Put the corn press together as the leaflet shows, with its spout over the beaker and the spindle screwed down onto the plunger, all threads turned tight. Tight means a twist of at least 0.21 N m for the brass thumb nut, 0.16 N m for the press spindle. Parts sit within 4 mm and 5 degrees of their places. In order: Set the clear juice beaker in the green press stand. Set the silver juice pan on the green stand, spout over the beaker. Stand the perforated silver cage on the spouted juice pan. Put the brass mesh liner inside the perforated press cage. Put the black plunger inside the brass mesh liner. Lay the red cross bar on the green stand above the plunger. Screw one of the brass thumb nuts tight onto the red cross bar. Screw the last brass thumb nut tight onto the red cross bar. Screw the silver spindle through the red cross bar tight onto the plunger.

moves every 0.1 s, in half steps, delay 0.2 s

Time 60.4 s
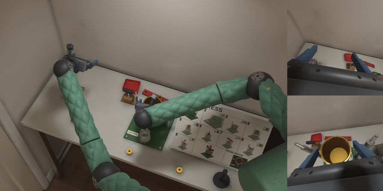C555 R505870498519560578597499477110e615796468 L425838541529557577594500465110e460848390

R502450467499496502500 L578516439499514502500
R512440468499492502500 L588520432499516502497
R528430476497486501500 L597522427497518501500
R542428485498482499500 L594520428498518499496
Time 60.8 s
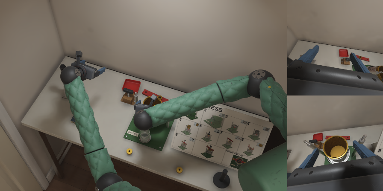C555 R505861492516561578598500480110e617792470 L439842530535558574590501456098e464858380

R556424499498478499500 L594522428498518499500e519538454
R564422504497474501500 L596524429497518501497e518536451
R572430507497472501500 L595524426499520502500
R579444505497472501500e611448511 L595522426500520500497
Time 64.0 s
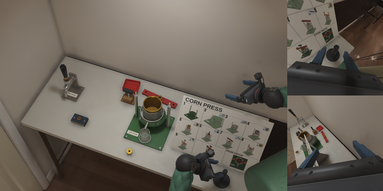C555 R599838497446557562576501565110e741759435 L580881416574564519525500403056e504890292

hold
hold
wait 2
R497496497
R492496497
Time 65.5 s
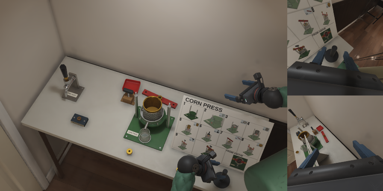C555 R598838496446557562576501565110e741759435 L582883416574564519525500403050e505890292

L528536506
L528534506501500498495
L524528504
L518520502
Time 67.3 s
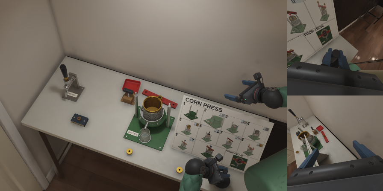C555 R598838497446557562576501565110e741759435 L591894418575564519524500403022e511890291

L488438509502494501500
L479420516500490500500
L474406525500484500500
L468398531501480498500
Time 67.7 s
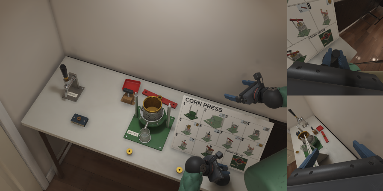C555 R598838497446557562576501565110e741759435 L589885420573564521528500404021e512891295

L464394534501480498500
L464396534500480500500
L464394536500478500500
L464396534500478500500
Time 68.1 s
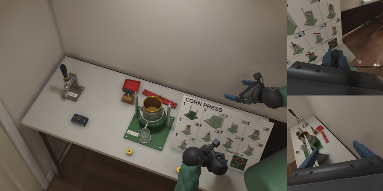C555 R598838497446557562576501565110e741759435 L582864426570564531541500409021e517892305

L462394535502478501500e517500593
L459398536502480501500e513496600
L456404539500480500500e514492603
L449424545501480498500e511490593
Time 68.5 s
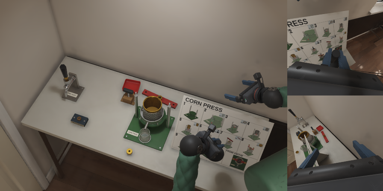C555 R598838497446557562576501565110e741759435 L575843434564564542554500416022e521892323

L440440555501478498500e501488585
L430464564500478500500e489488571
L422480569502478501500e483486560
L416492574502478501500e479488552
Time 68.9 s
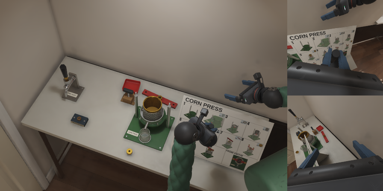C555 R598838497446557562576501565110e741759435 L564829445558564551566499425022e521890339

L414496577502478501500e477488551
L414496579500478500500e476484553
L413496577500478500500e477484551
L412496579502478501500e477482551
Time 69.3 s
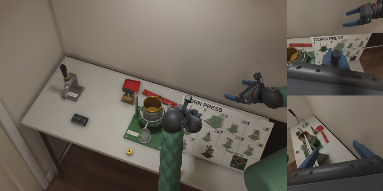C555 R598838497446557562576501565110e741759435 L545827463548564560578500437022e516888349

L415496576502478501500e478482549
L413498575500478500500e478480549
L413502575500478500500e477480547
L419514571502480501500e510486542
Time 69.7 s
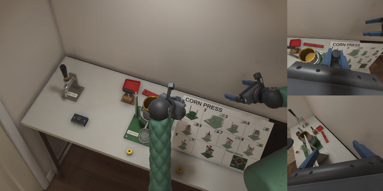C555 R598838497446557562576501565110e741759435 L529827478540564566586500448022e512884358

L425530566502480501500e538492535
L438548554500484500500e529496519
L447560547499490502500
L459562532501494503500
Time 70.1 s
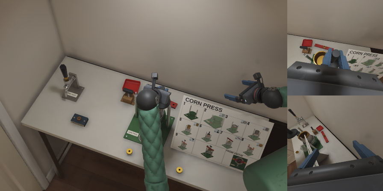C555 R598838497446557562576501565110e741759435 L513832493531564571592500461022e515883364

L470556519
L485542507
L494522500
L499508497
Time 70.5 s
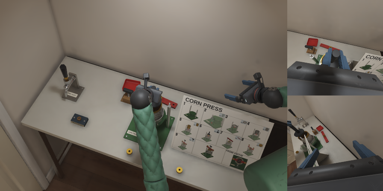C555 R598838497446557562576501565110e741759435 L506844500527564572593501464022e515884361

hold
hold
L499496497
hold
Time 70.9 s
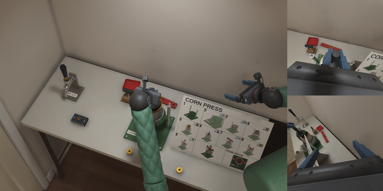C555 R598838497446557562576501565110e741759435 L506846500527564572593501464022e515884360

L499498497
L499502497
L501506498499500497500
L501508498
L501514498
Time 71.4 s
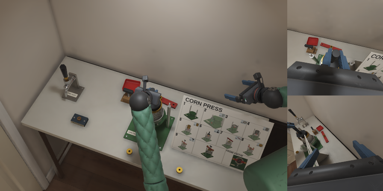C555 R598838497446557562576501565110e741759435 L506847500528564572593500464022e515884360

L499520497
L499526497
L499534497e498504489
L499542497
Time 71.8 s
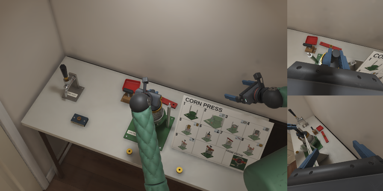C555 R598838497446557562576501565110e741759435 L506853501528564571593499464022e516885358

L497548497
L499552497
L499550497
L499544496
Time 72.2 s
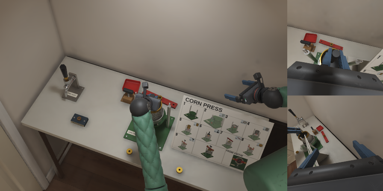C555 R598838497446557562576501565110e741759435 L506862501528564572593499464022e517887353

L499538496e500502489
L499524497
L497514497
L497508497
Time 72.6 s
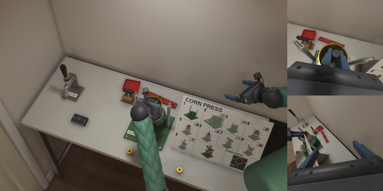C555 R598838497446557562576501565110e741759435 L506871501528564572593500464022e518888349

L499504497
hold
hold
L499496497
